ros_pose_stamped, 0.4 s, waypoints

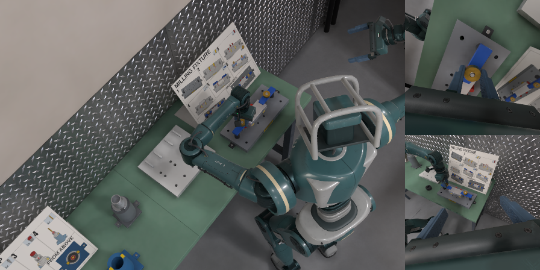R 317 -352 401, 61 60 -52, 77 -60 21, 110. L 440 69 93, 0 0 -100, 83 55 0, 31. Base. Camera -376 571 1721, 46 -18 -87, -53 -84 -11
right_pose: {position: {x: 0.3170, y: -0.3524, z: 0.4010}, orientation: {x: -0.760, y: -0.425, z: -0.474, w: 0.130}}
right_gripper: {position: 0.1100}
left_pose: {position: {x: 0.4404, y: 0.0692, z: 0.0934}, orientation: {x: 0.472, y: 0.882, z: 0.000, w: 0.002}}
left_gripper: {position: 0.0307}
base: {forward: 0.0000, left: 0.0000, turn_left: 0.000}

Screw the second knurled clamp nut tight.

right_pose: {position: {x: 0.3167, y: -0.3520, z: 0.4010}, orientation: {x: -0.760, y: -0.425, z: -0.474, w: 0.130}}
left_pose: {position: {x: 0.4402, y: 0.0703, z: 0.0942}, orientation: {x: 0.473, y: 0.881, z: 0.000, w: 0.002}}
left_gripper: {position: 0.0407}
base: {forward: -0.0003, left: 0.0000, turn_left: 0.000}
